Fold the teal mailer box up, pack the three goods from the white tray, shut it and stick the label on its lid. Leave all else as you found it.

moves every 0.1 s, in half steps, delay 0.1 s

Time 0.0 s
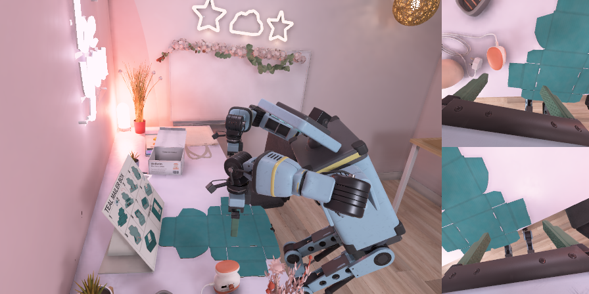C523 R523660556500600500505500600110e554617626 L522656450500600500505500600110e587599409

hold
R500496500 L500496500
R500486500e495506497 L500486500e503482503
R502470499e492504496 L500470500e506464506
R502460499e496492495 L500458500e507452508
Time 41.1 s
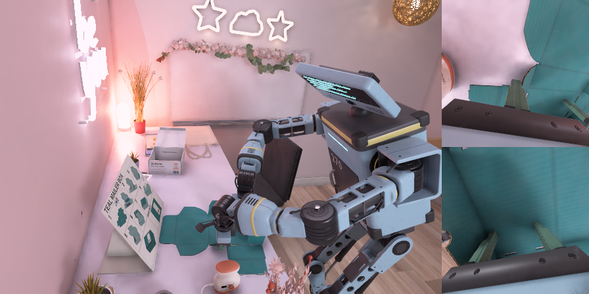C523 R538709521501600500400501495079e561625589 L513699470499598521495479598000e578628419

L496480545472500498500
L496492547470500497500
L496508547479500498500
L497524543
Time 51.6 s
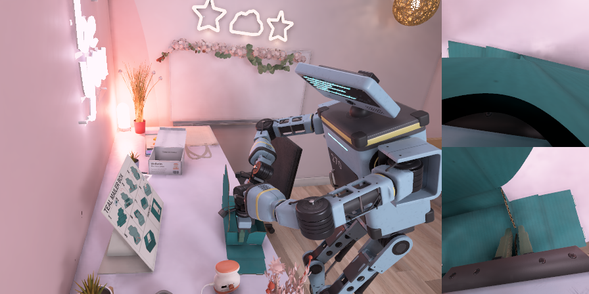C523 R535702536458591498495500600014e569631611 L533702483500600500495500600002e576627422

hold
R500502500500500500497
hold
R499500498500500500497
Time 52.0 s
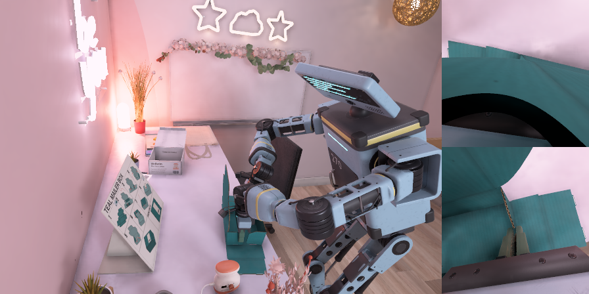C523 R535702536457590498495500600006e569631611 L533702483500600500495500600002e576627422

hold
R498502501
R496510501
R494522502
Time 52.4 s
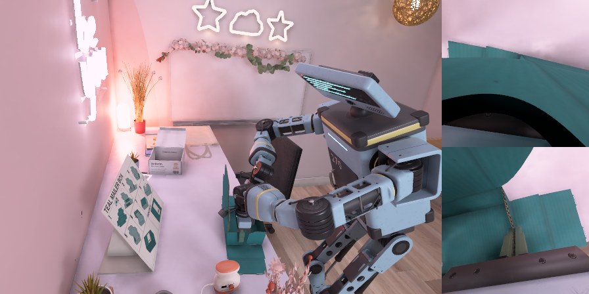C523 R535702536457590498495500600003e569631611 L533702483500600501495499600002e576627422

R492528502500500500506
R490534503500500500500
R494526502500498500506
hold
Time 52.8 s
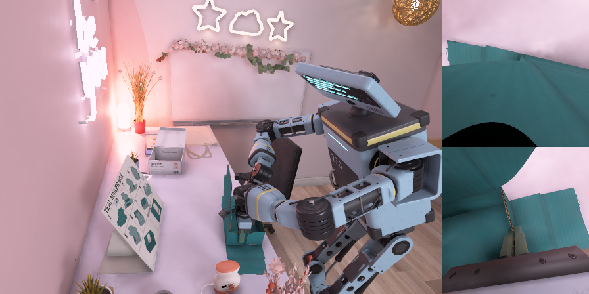C523 R534705536457590498495500600003e569633610 L533703483500600501496499600003e576627422

hold
hold
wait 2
R501510502500500500490 L497502499498498501523
hold
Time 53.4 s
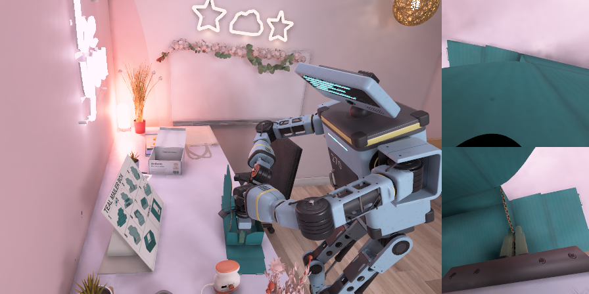C523 R533706536458591498495500600003e569633610 L533703483500600500496500600002e576627422

R501508504 L498502501500500500500
hold
R501510504 L500480500
R501514504 L500446500
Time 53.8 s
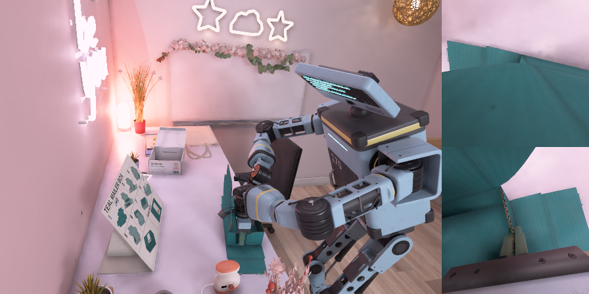C523 R533706536458591498495500600003e569633610 L533704483500600500495500600025e576627423

R501516504 L503418491499500511500
L511408475497500530500e518444438
L519432448496498545491e537452413
L529478419497498549500
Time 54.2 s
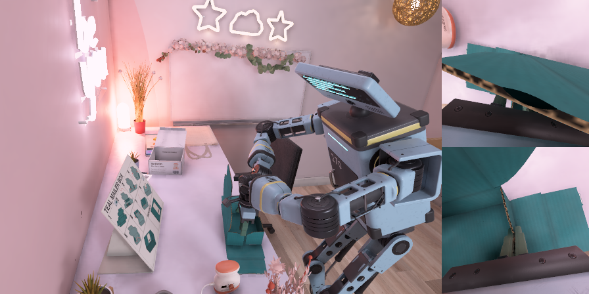C523 R533706536458591498495500600003e569633610 L534688481489599499495500600025e578619415

L526518399497500549487
L512534393498500551500
L501546397497500543495e585524424
L494552401498500526500
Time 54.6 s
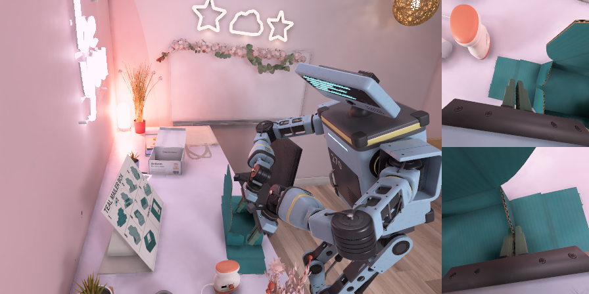C523 R533706536458591498495500600003e569633610 L539688461453588497494500600005e594619394

L487556420497500511500
L484558450499500504500
L485544480
L492522494
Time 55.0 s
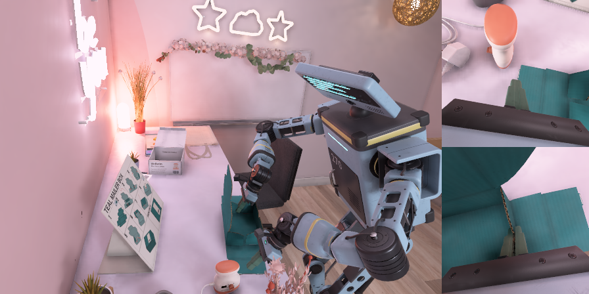C523 R533706536458591498495500600003e569633610 L537700444443582497494500600000e605624386

hold
hold
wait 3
L499498503
hold
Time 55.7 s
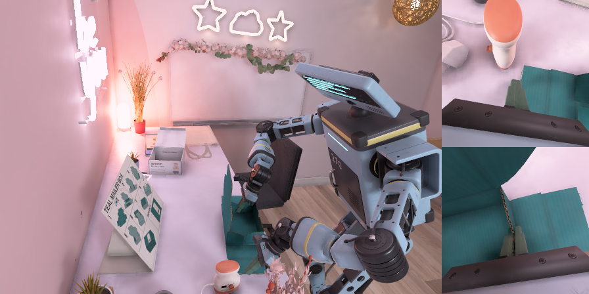C523 R533706536458591498495500600003e569633610 L536703444443582497494500600000e605625386

hold
hold
L500516500500502500500
L501530502500504500500
L501530504
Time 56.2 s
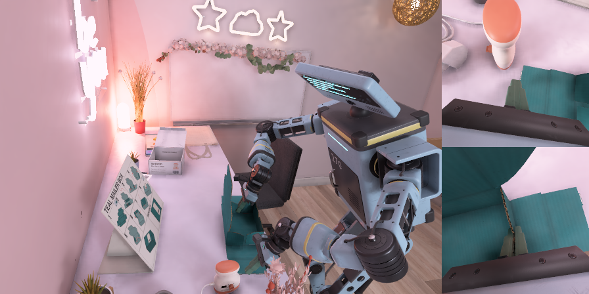C523 R533706536458591498495500600003e569633610 L536703444442582497495500600000e605625386

L499518504500502500500e494502506
L498508507
L497504509
L499502515
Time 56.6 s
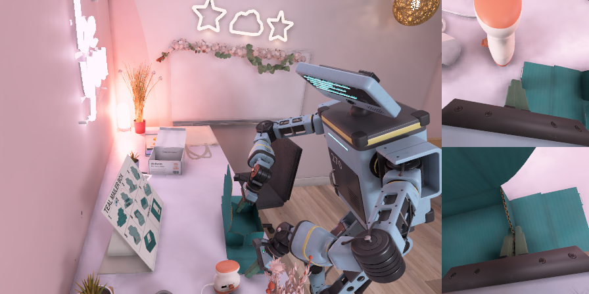C523 R533706536458591498495500600003e569633609 L536707445442582498496500600000e604627388

L497502518
L497498518504502501500
L497492516511502501500
L499480515521502500500
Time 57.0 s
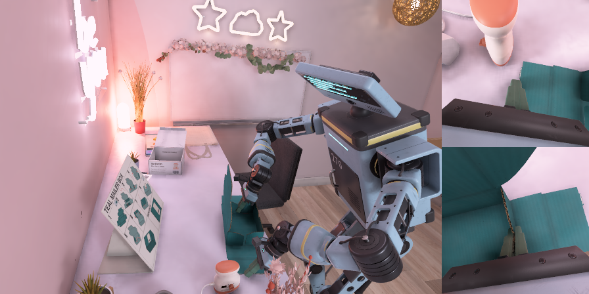C523 R533706536458591498495500600003e569633610 L536707446442582497496500600000e603627388

L500472515534502500500
R500514500 L499470517547502502500
L499470517554502504500
L500474519549502503500
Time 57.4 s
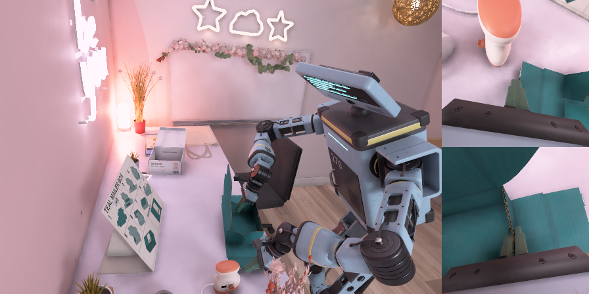C523 R533706536458591497494500600003e569633610 L536702447442580515496479598000e609625383

L498478521542502501500
L498480521538502500500
L499480523539502502500e512494492
L499478536547500502500
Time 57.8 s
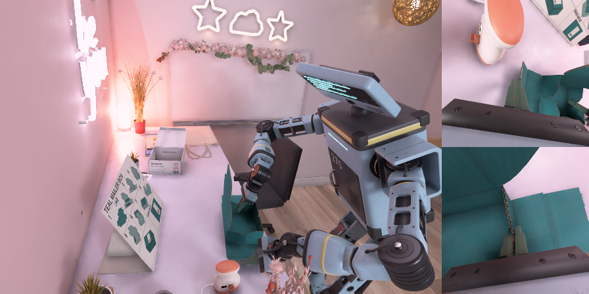C523 R533706536458591497494500600003e569633610 L536697450441571539497450586000e616623379

L499478549551500502500
L499498544538502500500
L500524534
L501548523497500499500
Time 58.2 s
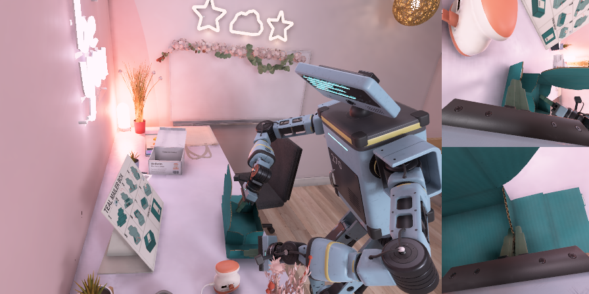C523 R533706536458591497494500600003e569633610 L535693457440554559498425567000e618626379

L497548518489500499514
L498508520496500499500
L497466528506500500540
L498456539508500499531
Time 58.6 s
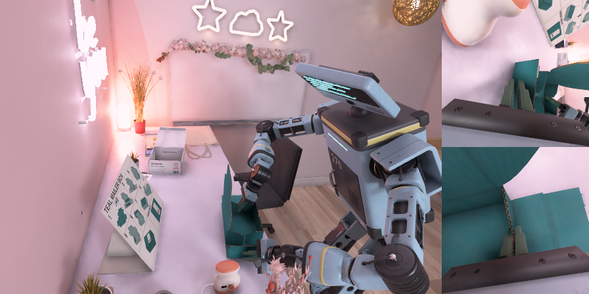C523 R533706536458591497494500600003e569633610 L536699461440556557497427568014e617633382

L497468543506500500532
L496478552
L497486558
L497494562494502500500
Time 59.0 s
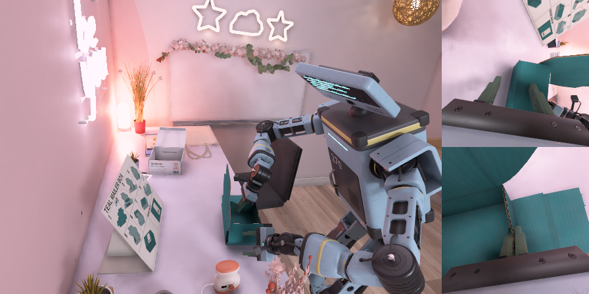C523 R533706536458591497494500600003e569633610 L535692470440553560497424565059e615635383

L497502562485502499489
L489506556472500498500e446512540
L481508544463500497487
L478512524461500498500
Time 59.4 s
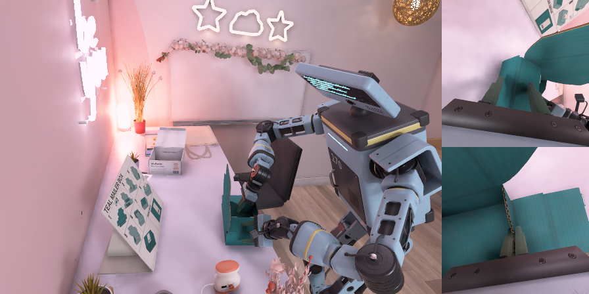C523 R533706536458591497494500600003e569633610 L534691483441559554498431573049e608640391

L486516509461500498496
L488516502461500498500
L485514500461500498500
L485514500463500497500
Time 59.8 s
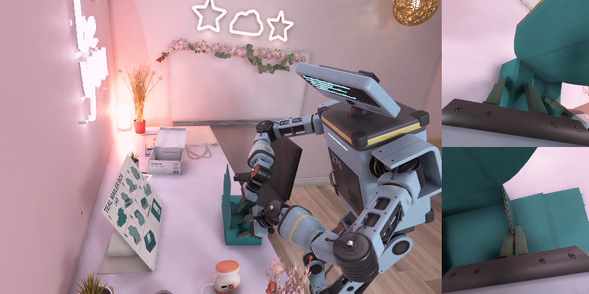C523 R533706536458591498494500600003e569633610 L531693487441572536497454589042e597638399

L487514498461498498497e456488546
L487516498461498498500e457488549
L487518498461500498503e460492553
L494534496457500497500e464502558
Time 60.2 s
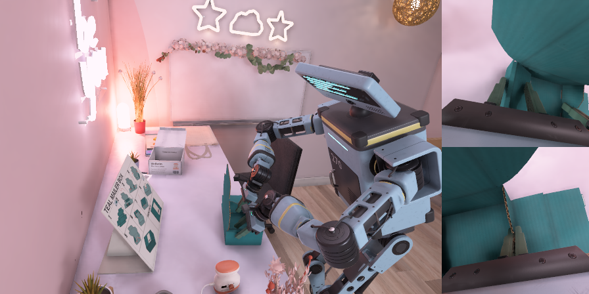C523 R533706536458591498495500600003e569633610 L528696487442580515497480598039e588636408

L502548493455498498503e470510562
L503540497468498500500
L499526498483500499485
L500514494496500499500
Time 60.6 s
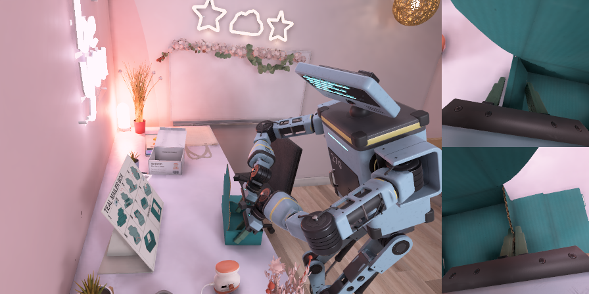C523 R533706536458591498495500600003e569633610 L528703487443581491496508600043e582638420

L499504492504500499471
L500500487508500499500
L501500489508500499490
L500500494504498499492
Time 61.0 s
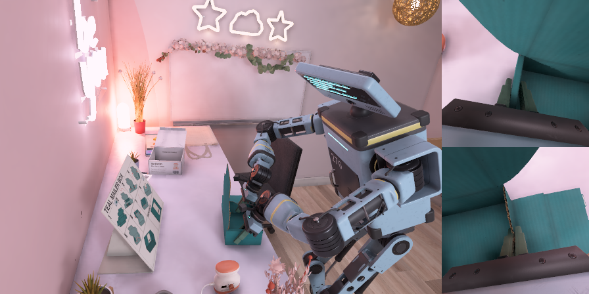C523 R533706536458591498494500600003e569633610 L528704485442582494497505600015e583638418

L498500494500498500493
L497500499497498499495
L497500499496498499497
hold
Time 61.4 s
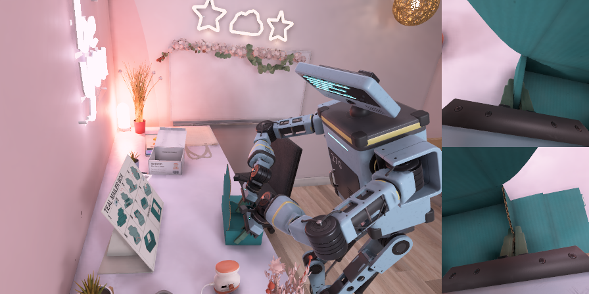C523 R533706536458591497494500600003e569633610 L528704484443582497497502600009e584638416

L499504498
L499512496
L499520496
L499524496
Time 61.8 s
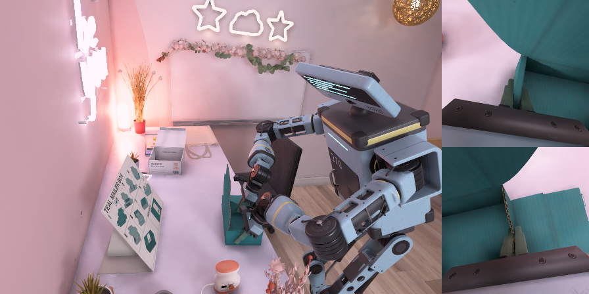C523 R533706536458591498495500600003e569633610 L528704484443582497497501600009e584638416

L499530496
L499534496496500499507
L499536496
L499534496494500500500
